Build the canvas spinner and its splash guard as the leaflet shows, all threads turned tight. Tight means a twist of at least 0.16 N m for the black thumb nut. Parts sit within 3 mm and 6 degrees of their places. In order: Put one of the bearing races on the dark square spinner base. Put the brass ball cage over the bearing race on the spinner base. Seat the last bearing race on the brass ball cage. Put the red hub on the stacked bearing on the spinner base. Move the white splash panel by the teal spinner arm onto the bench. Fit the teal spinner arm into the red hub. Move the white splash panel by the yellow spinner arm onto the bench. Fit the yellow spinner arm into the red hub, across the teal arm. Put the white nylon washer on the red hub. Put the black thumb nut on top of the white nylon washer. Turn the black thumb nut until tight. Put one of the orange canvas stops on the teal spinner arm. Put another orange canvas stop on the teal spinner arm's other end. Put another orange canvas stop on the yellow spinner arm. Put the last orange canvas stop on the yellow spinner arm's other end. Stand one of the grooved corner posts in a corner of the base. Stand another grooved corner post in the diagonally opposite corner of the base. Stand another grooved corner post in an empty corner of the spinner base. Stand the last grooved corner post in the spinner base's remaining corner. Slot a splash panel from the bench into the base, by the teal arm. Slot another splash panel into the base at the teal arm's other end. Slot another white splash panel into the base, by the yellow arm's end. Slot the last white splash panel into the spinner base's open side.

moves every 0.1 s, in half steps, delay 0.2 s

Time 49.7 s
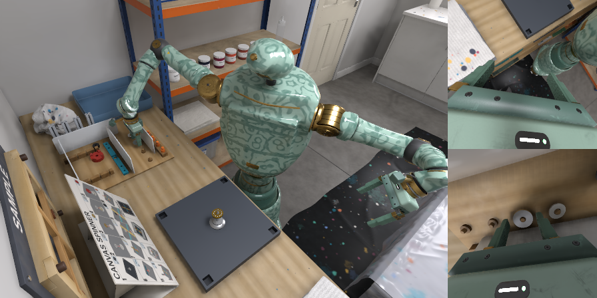C543 R395729493500600500438500578056e428628538 L610668365444583506511500599110e672656417

hold
hold
hold
R501500502500500500478
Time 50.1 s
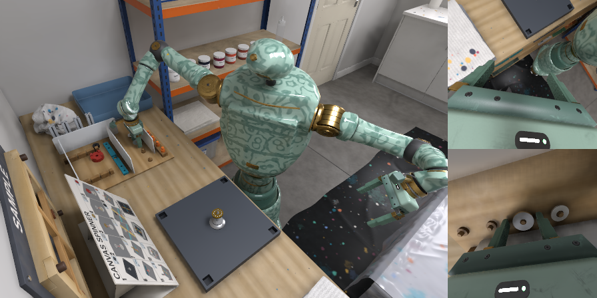C543 R395731493500600500438500578056e427630538 L610668365444583506511500599110e672656417

hold
hold
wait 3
R500488500500500500504
R500476500
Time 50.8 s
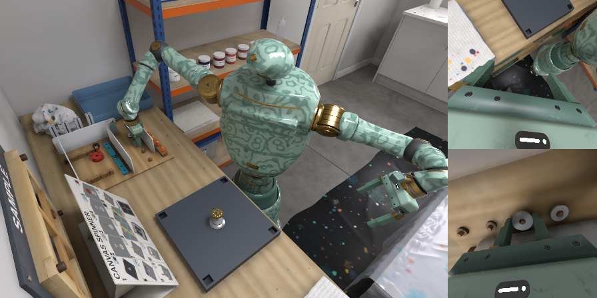C543 R395731493500600500438500578041e427630539 L610668365444583506511500599110e672656417

R500458500
R500442500
R498422501
R501412497e529470517
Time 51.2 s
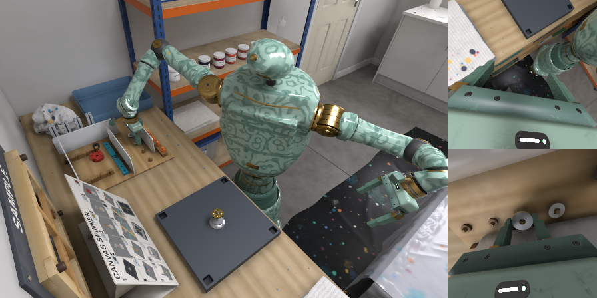C543 R395724493500600500438500578041e430626541 L610668365444583506511500599110e672656417

R507412478500496500500e520472508
R513424455500494500500e503482493
R521456425502490499500e477498474
R528486403500486500500e457518459
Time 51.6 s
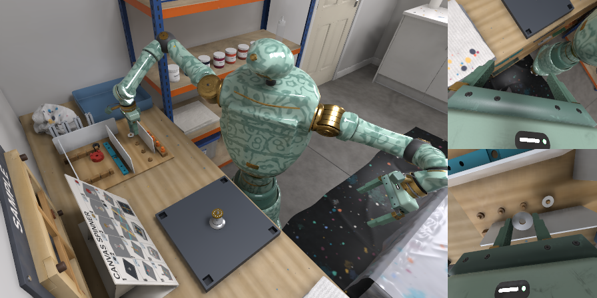C543 R395708492500600500437500578041e435620543 L610668365444583506511500599110e672656417

R533500393499484498500e447532451
R536500393499486498500e445542445
R540500395498486501500e447554444
R541500394498484501500
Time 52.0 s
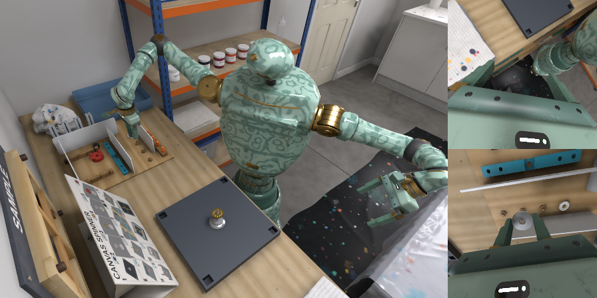C543 R401702473500600500430500571041e427623535 L610668364444583506511500599110e672656417

R544498397497484499500
R548500400499486498500
R551500402500486500500
R555502404498484501500
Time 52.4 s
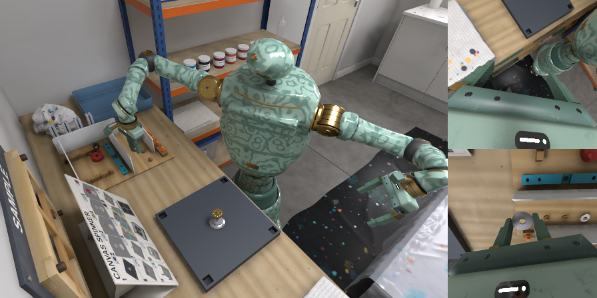C543 R410702450500600500422500563041e416638521 L610668365444583506511500599110e672656417

R564500405498482501500
R570498411498482501500
R576500416498484501500
R579500421500484500500
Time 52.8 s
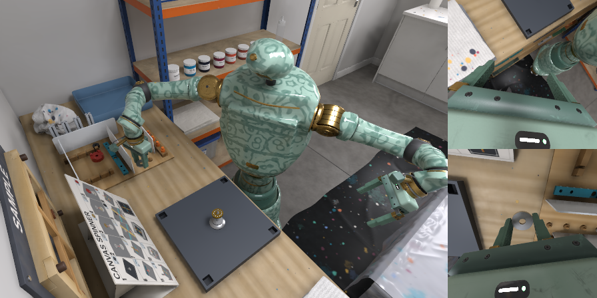C543 R424702427501600500414500552041e412666493 L610668365444583506511500599110e672656417

R583500426500484500500
R588500430499484498500
R594500438499484498500
R597500443499484498500
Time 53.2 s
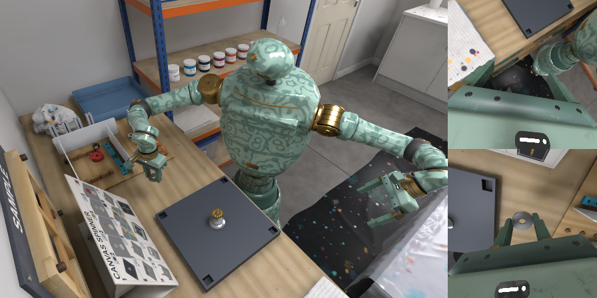C543 R438703412500600501410500543041e414669476 L610668365444583506511500599110e672656417

R598500448497484499500
R600500451497484499500
R602500454499484498500
R604500458499484498500e561504422
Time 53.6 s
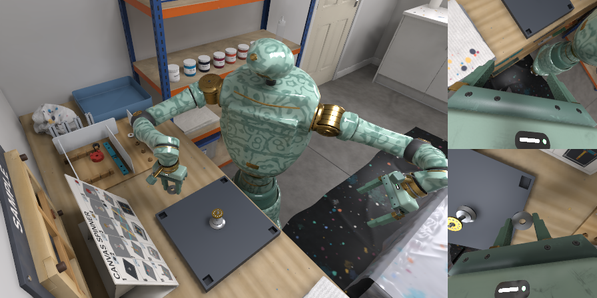C543 R459703399500600500405500531041e421670457 L610668364444583506511500599110e672656417

R602500462499486498500e565508429
R599500464499486498500e567506435
R586500470499488498500e562504445
R572500475499490498500e554502458
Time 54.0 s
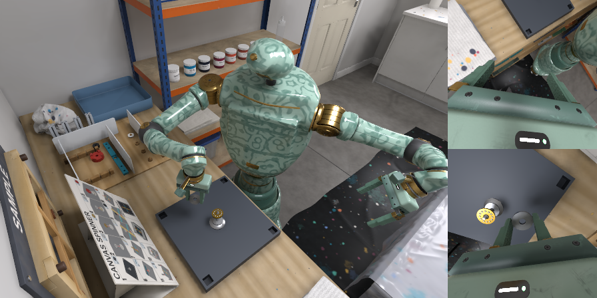C543 R481703389500600500402500520041e434670440 L610668364444583506511500599110e672656417

R554500483499492498500e542502469
R538498488e530502480
R520498494499498498500
hold
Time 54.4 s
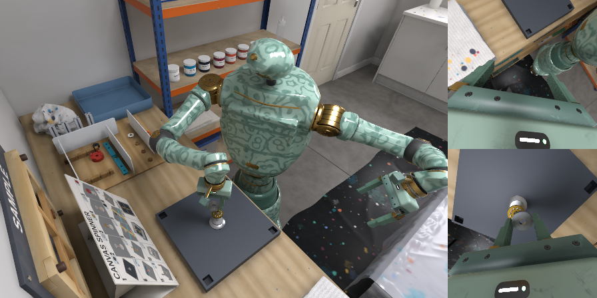C543 R497703383500600500401500512041e447670429 L610668365444583506511500599110e672656417

hold
R499500503
R499502503
R498510501
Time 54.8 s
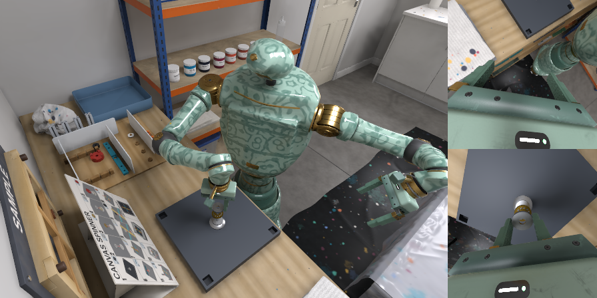C543 R499703382501600500401501512041e447670429 L610668365444583506511500599110e672656417

R498518501
R499524503
R499528503
R498526501
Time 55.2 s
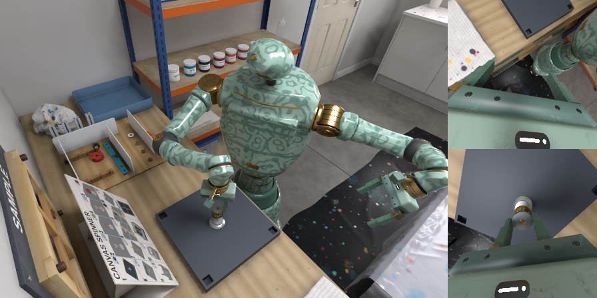C543 R499706383501600500401501512041e448673430 L610668364444583506511500599110e672656417

R500522500
R501516502
R501516502501500502500
hold
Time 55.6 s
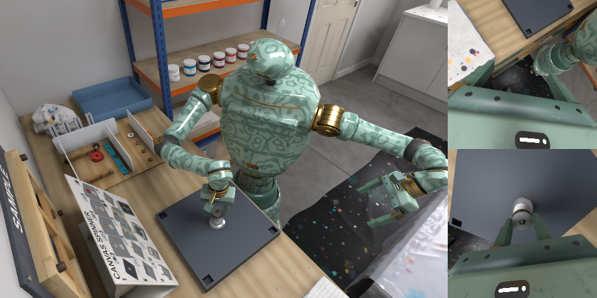C543 R499711383501600499401501512041e448677431 L610668365444583506511500599110e672656417

hold
R499506503
R499502503
R499500503e503506501
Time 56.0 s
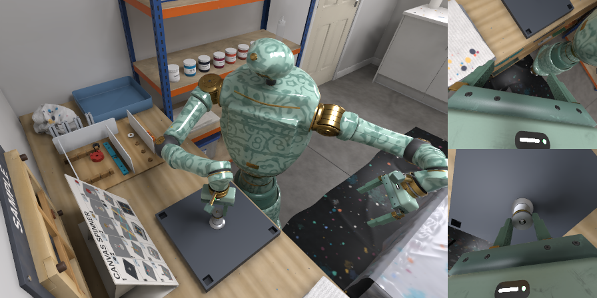C543 R499711383500600500401500512041e448676431 L610668365444583506511500599110e672656417

hold
hold
R500500500
hold
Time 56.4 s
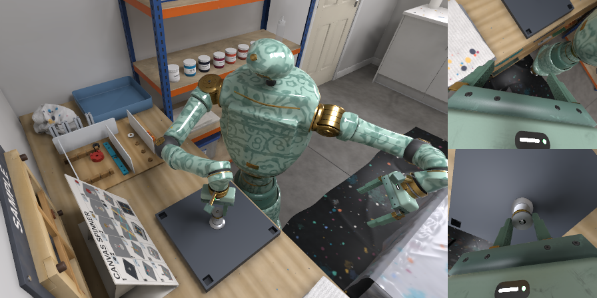C543 R499711383500600500401500512041e448677431 L610668365444583506511500599110e672656417

R500502500
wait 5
R502502499
hold
R497502499
hold
R498502501
R498502504
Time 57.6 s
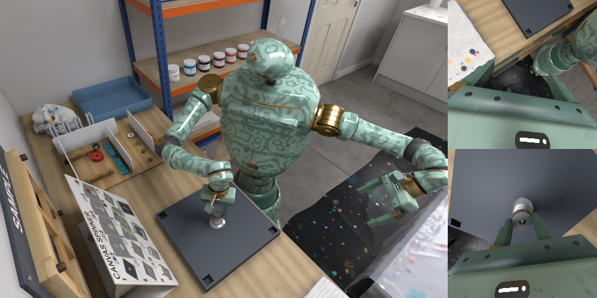C543 R499711383500600500401500512041e449677431 L610668365444583506511500599110e672656417

hold
R501504504
R502502503
hold
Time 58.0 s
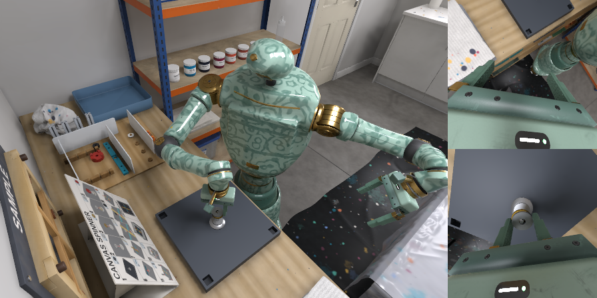C543 R499711383500600500401500512041e448677431 L610668365444583506511500599110e672656417

R503502501
R504502499
R503504498
R504502495
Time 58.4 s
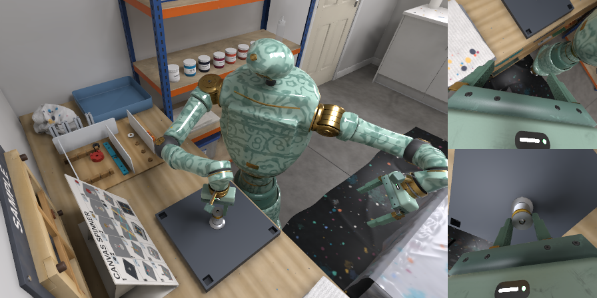C543 R499711383500600500401500512041e448677431 L610668365444583506511500599110e672656417

hold
R504502495
R502502496
R501502497
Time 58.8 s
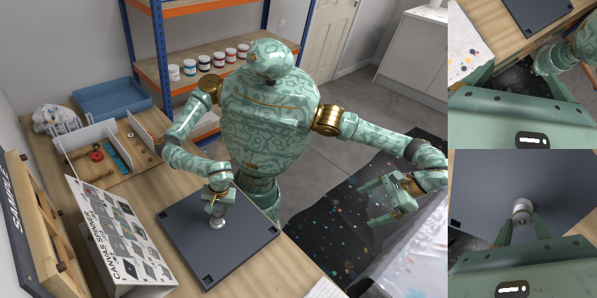C543 R499711383500600500401500512041e449676430 L610668365444583506511500599110e672656417

R500502500
R499502503
R498502504
hold
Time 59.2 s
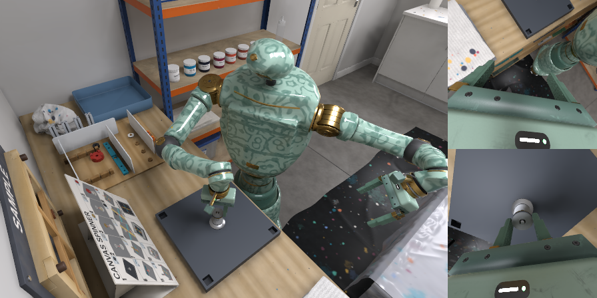C543 R499711382500600500401500512041e449676430 L610668365444583506511500599110e672656417

hold
R498504501
hold
R496504501
R496502501
R494502502
